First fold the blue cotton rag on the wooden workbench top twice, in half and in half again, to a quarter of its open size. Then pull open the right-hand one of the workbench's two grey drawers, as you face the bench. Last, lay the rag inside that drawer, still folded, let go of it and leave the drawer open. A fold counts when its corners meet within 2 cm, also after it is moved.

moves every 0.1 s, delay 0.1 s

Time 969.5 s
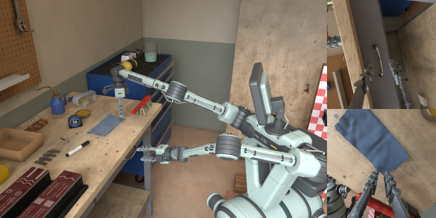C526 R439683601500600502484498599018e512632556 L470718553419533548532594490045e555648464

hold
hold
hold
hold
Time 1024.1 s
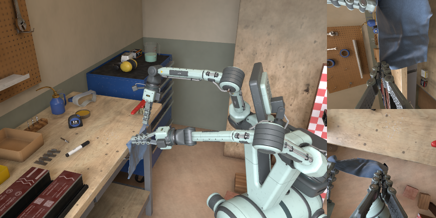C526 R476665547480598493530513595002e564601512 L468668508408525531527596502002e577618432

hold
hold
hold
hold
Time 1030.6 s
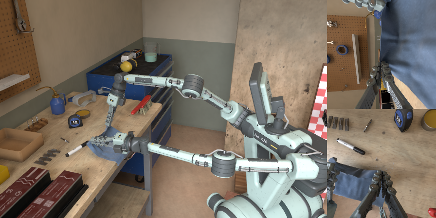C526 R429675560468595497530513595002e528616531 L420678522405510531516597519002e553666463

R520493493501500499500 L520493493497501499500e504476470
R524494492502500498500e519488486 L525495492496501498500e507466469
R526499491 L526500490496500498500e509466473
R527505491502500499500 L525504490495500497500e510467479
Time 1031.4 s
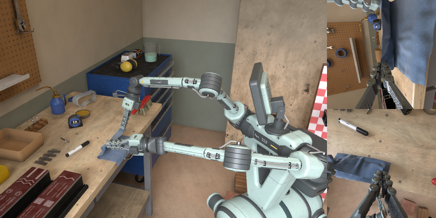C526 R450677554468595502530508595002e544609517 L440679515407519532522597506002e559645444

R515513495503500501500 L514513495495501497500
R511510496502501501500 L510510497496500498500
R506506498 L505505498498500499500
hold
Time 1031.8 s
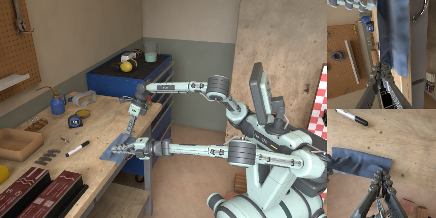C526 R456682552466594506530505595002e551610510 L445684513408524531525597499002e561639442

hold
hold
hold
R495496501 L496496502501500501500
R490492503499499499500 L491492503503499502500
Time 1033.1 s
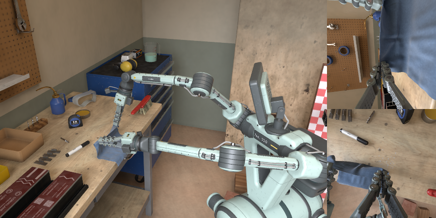C526 R438672557470595499530511595002e535612525 L429675518406512532517597515002e555651452

R480497506 L480499506503500503500
R486499504499500501500 L487499504502500502500
R493499501 L494499501
hold
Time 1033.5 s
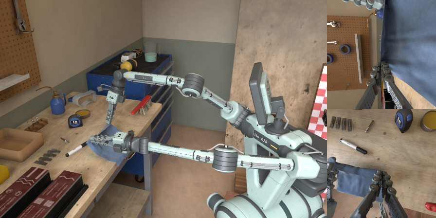C526 R429671559469595497530513595002e528615532 L420674520406507532514597519002e553660462

hold
hold
R500500500
hold
L500500500
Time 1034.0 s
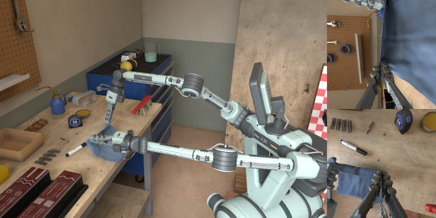C526 R429671559469595497530513595002e528615532 L420674520405507532514597519002e553660463

hold
R496500501
R494499502 L501501500
R495500502 L501502500
R499500501 L502501499
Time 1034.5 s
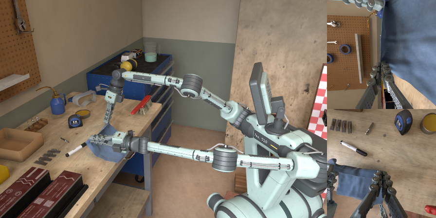C526 R428671560469595497530513595002e527616533 L420674521406507532514597519002e553660463

R506501498 L506500498
R513502495500499500500 L511500496498499499500
R519502493501499500500 L516501494497499497500
R523502492502499500500 L520502492496499496500
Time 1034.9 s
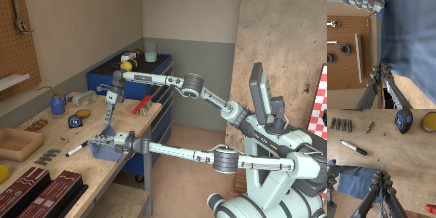C526 R430672559469595496529513595002e529615531 L422675520405508531514597518002e554658459

R525505491502499499500 L523504491495500497500
R526508491502500499500e521491482 L524506491495500497500
R526511491502500500500 L524509492495501497500e509481480
R526512492503500500500 L525511492494501497500e509483482
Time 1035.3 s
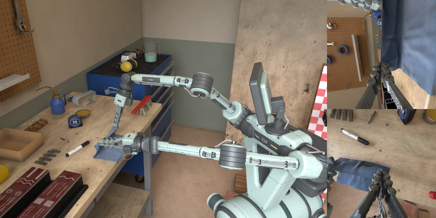C526 R441674555469595499528510595002e538611523 L432677516406514530519598512002e557647449

R525515491503500500500 L524513492493501496500e509484485
R524518492503500501500 L522515493493501496500e508484490
R520516494503501501500 L518514494494501497500e506487493
R515512495503501501500 L514511496495501497500e505490496
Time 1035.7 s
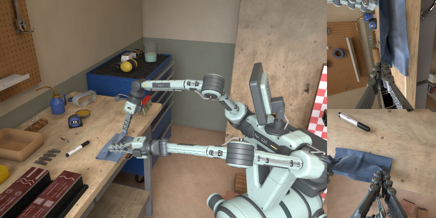C526 R452681552467594503528507596002e548609513 L443682513407522529524597502002e561640442

R507508497 L507507498e503494499
hold
R500500501
hold
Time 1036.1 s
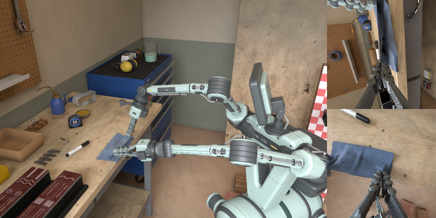C526 R456684550466594506529504596002e551610509 L447685511408526529526596497002e562637441

L500500500
R500500500e501495504
Re502488512
Re504483518
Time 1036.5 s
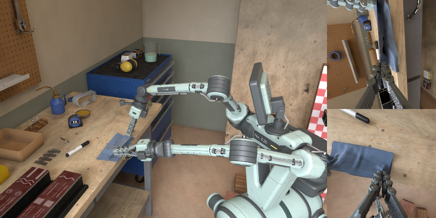C526 R456684551466594506529504596002e551609510 L447685511408526529526596497002e562637441

Re504483521
R501501500e504487518 L501501500
R503503499501499500500e503494507 L503502499499500500500
R506505499502499499500 L505503499
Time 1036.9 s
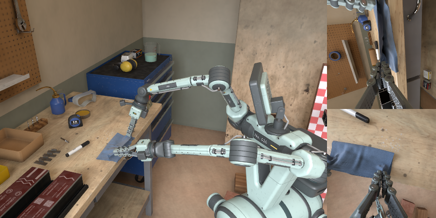C526 R456684551466594506529504596002e553603518 L447686511408526529526596497002e562637441

R508507498502500499500 L507505498498500499500
R509508499502500499500 L508506498
R509506499502500499500e506499496 L508504498499501500500
R508503498e507497499 L508503498499501500500
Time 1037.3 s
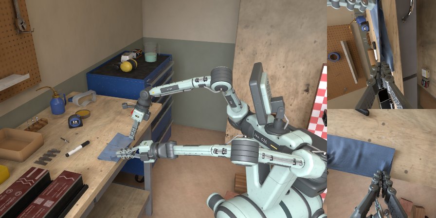C526 R460687550467594508528501596002e555603516 L450688511408527529527596495002e563636440

R507502499501500500500e506498499 L506502498
R505501499501500500500e504499498 L504501499499500500500
L502501499
hold
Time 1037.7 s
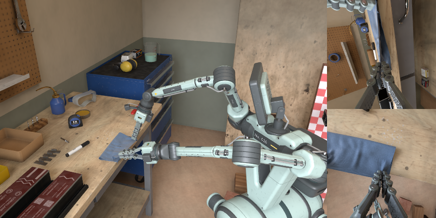C526 R462688549467594510528500596002e557602515 L453688510408527529527596494002e564636438

hold
hold
R496498502 L496498501
R492497503 L492496502
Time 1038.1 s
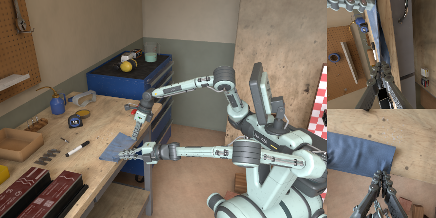C526 R462688549468594510528500596002e557602515 L453688510408527529527596494002e564636438

R491497503 L490496502
R492497503 L492497502
R496502502 L496500501
R499507501500500500516 L500503500499500500512
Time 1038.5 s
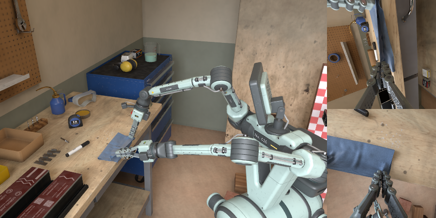C526 R458687551468594510528500596002e554602517 L449687511408528529527596494002e563636441

R501506500
L500500499
R500499499 L500498499
L500497500
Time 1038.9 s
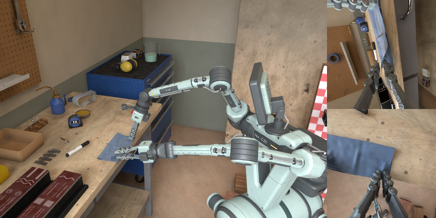C526 R459689551468594510528500596010e554603517 L449688511408528529527596493014e563636441

R500499500
R500498500 L501498501
R499491499 L504499499501500501500
R497483498500500500540 L509500497
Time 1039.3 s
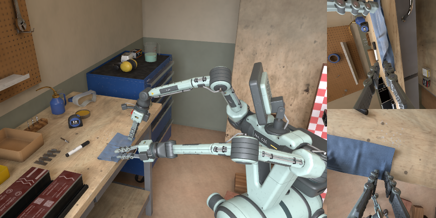C526 R459688550468594510528500596018e554603517 L450687511408528529527596493014e563635441

R491479496500500500540 L514501495500500501500
R484480495500500500540 L517500495500500502500
R474487491500500500540 L518501495
R466494488500500500540 L517502495502500501500
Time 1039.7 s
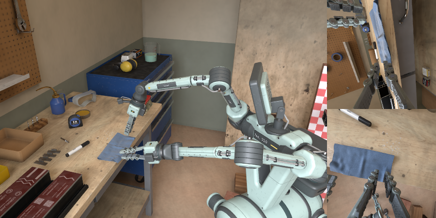C526 R453679548468594510528500596018e553603517 L456687509408525529525597494014e565635436

R463499488500500500540 L515502495509498500500
R463501488500500500540 L513504495517496497516
R466504488500500501540e473517509 L511504496526494494500
R470508490500500501532 L508503498532493492500
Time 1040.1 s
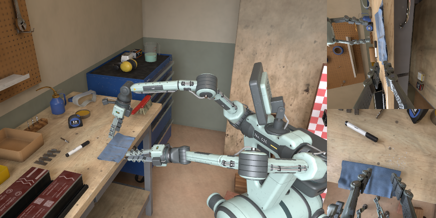C526 R437679543469594510528499596060e541611519 L463688507407522529527595513014e566639427

R476511492e480520501 L505503499535493491500
R481514494e484521496 L502503499536492491500
R486515495 L501503499539492490500
R491513497 L501503501543492489500
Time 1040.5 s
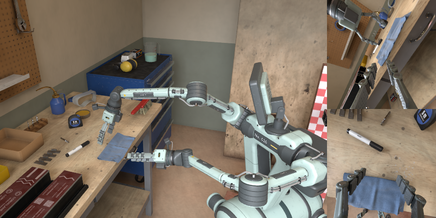C526 R427684539469594510528499596090e531620520 L465689506406519530534569563030e566657419

R496507498 L500503500545492488500
L500504500547492488500
L501504499548492487500
L501504500548492487500
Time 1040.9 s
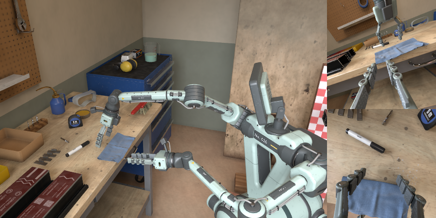C526 R426687539468594510528499596090e529622520 L465691506406516530531504595030e568680416

L500503500547492488500
L500503501546493488500e512556520
L500503501544494488500
L500504500541495489500
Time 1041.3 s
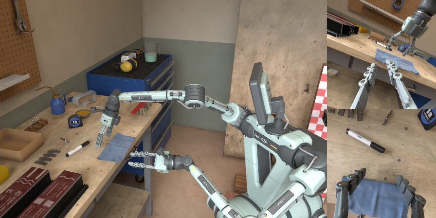C526 R426686539468594510528499596090e529622520 L465692506406513530515435575030e572705422

L501503500536495491500
L500503500531496492500
L499503501528497493500
L499503501526497494500
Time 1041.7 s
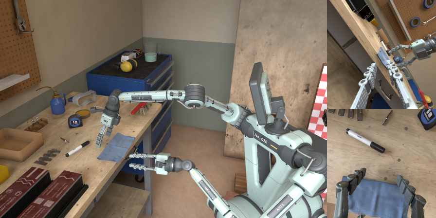C526 R426686539468594510528499596090e529622520 L465694506405511531499405531030e577721431

L499502501521497495500
L499502501514498496500
L499501501507499498500
hold
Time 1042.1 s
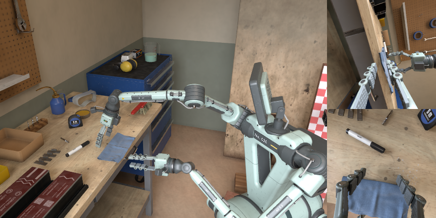C526 R426686539468594510528499596090e529622520 L465695506405509530491400503030e581728440

hold
R502505499
R504510499500501500500 L500500500
R505511499
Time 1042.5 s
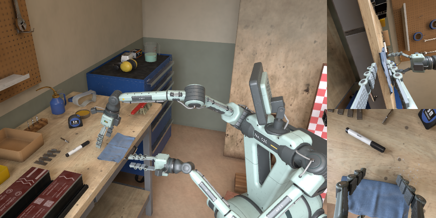C526 R426688539468594510529500596090e529622520 L464695506405509530491400503030e581729440

R506509499500501500500
R507505498
R508502497
R508500498
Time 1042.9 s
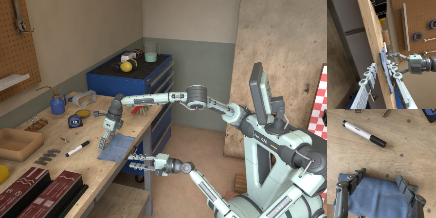C526 R429691538468594510530500595090e531622517 L464695506405509530491400503030e581729440

R507499498
hold
R501499499500500500490
R496495500500500500490
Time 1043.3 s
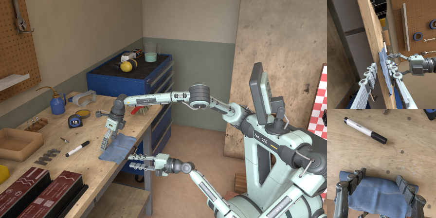C526 R431691537468594510530500596090e534621515 L464695506405509530492400503030e581729440

R493488499500500500490
R494480494
R497474487500500500460
R499475480500500500460
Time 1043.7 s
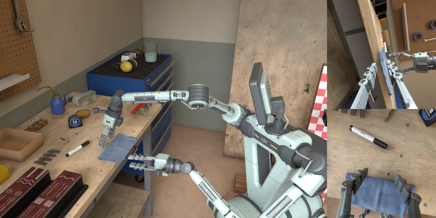C526 R429684535468594510530500595080e533621516 L464695506405509530491400503030e581729440

R500481474500499500460
R501491471500499500460
R501499470500499500460
R501507474500499500460
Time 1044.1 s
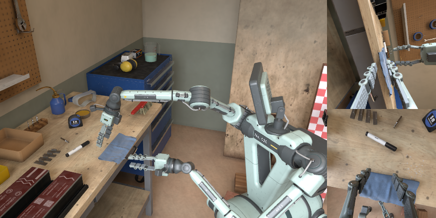C526 R429678524468594510529499596058e534621514 L464695506405509530492400503030e581729440

R502513480500500500469
R502516488
R502515494e502502497
R501509498
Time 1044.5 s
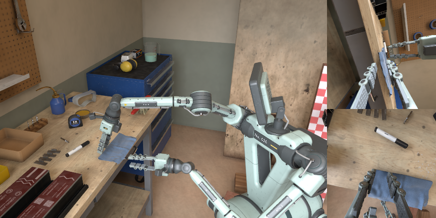C526 R430683516468594511529499596029e535625510 L464695506405509530491400503030e581729440

hold
hold
R500500500
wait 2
L494502501501500502496
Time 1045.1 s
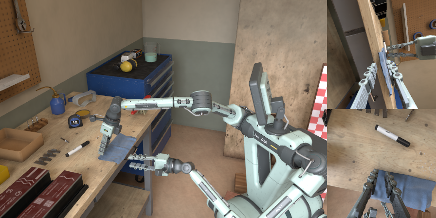C526 R430685516468594510529499596020e535625510 L464695506405509530492400503030e581729440

L488503502501500503500
L483504503501500503500
R500501500 L481503504501500503500
R499505499 L483502504
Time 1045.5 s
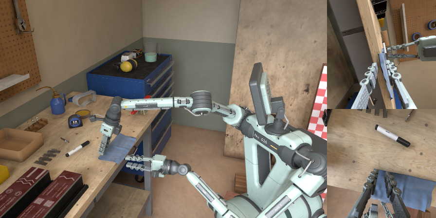C526 R430685516468594510529499596020e535625510 L460696507405505530495400502026e580729443

R498510499 L487500504500500501500
R498510499 L490500503
R499509500 L493500502
R500507500 L496498501
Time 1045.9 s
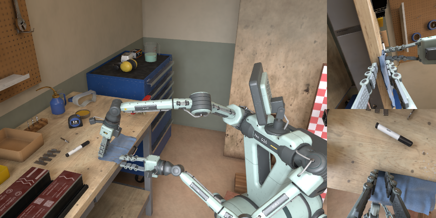C526 R430688515468594510529499596020e534626509 L453696509405503530497400501026e577727446

R500506500 L499496500
L501496500
R500503501500500499490 L501497499500500500474
R501504503500500499490
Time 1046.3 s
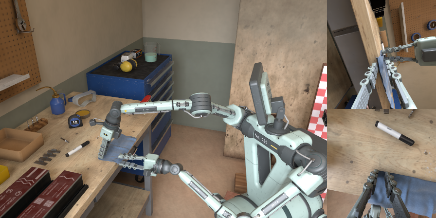C526 R430690515467594510529500596020e534627509 L453695509405503530497400501026e576726446

R502504504500500500490 L500499500
R502504505
R501504505 L500500500
R500504503501500499492
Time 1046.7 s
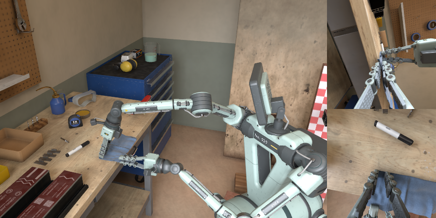C526 R430690517467594510529500596015e535626509 L453694509405503530497400501003e576726446

R500504501501500499495
R500504501500500499495
R500504501500500499495
hold
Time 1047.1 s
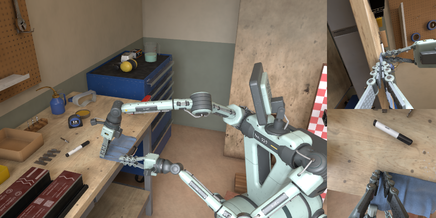C526 R430690517467594510528500596009e535626509 L453694509405503530497400501002e576726446

hold
R500500502 L500497501496500501500
R500496502 L500494501492500502500
R500491502 L500491501488501503500
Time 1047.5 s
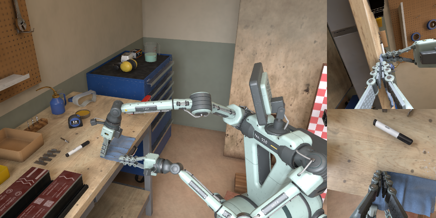C526 R430690517468594510528499596002e535626509 L453694509405503530498400504002e575725446

R500486501 L500488501485501504500
R500487501 L500489501487501503500
R500490501 L500492501490501502500
R500495501 L500496501494500501500
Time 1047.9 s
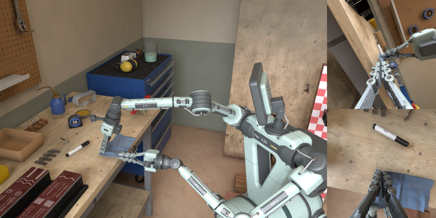C526 R430685518468594510528499596002e535625510 L453689510405505530502403523002e572719441

hold
hold
hold
R501497502 L501496502494501502500
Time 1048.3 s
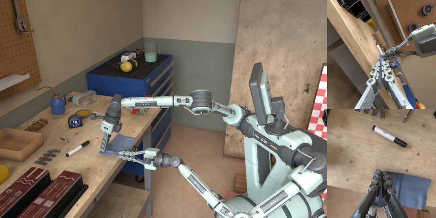C526 R430684518468594510528499596002e535624511 L453688510405505530503404528002e571717440

R501492505 L502491505487501504500
R502487508 L503485510478501505500
R503484511 L503481514470502507500
R504483514 L504481515466503509500
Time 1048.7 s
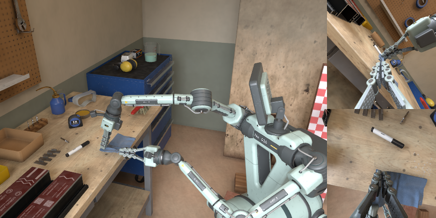C526 R431681520468594510528499596002e535623511 L453685512405506530509411546002e568711437

R504484516 L505482516464503509500e486457492
R504488518498500501500 L505485519463503510500
R505490521495500502500 L506487523461504511500
R506492524491500502500 L507491525459505511500
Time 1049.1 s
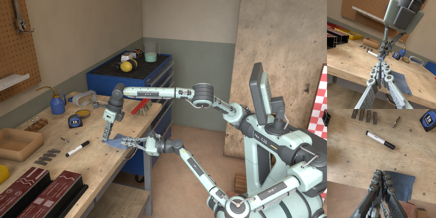C526 R433674527467594509528501596002e537618514 L455677520405509530522450584002e561692434

R507494526489500503500e509476522 L508493527458505512500
R508500529487500504500 L508498528456505513500
R509505530486500504500e506480526 L509504528455506513500
R508510528486500504500e502488521 L508508526457506512500
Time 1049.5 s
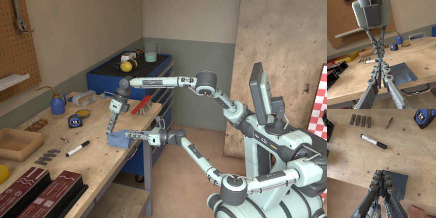C526 R436672538463593493528518594002e541608523 L459674532405510530532516594002e557670438

R507513526485500504500e498492518 L507510524459506512500
R506514523486501504500e496493521 L506512520463506511500
R505515518488501504500e495495521 L505514516467505509500
R504516514490500503500e494499518 L504515512471504508500
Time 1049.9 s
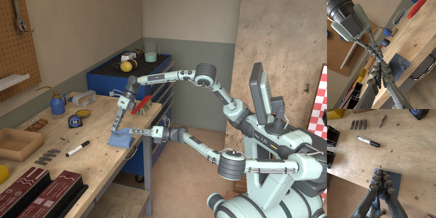C526 R439677550457586473526540588002e541603533 L462678542406512532530573562002e556653448

R503516513491500503500e493499519 L503514510474503508500
R503513510493500502500e495499518 L503512508480503506500
R502509506495500501500e497499514 L503508506487502503500
R501504502498500501500e498500507 L501504502494501501500
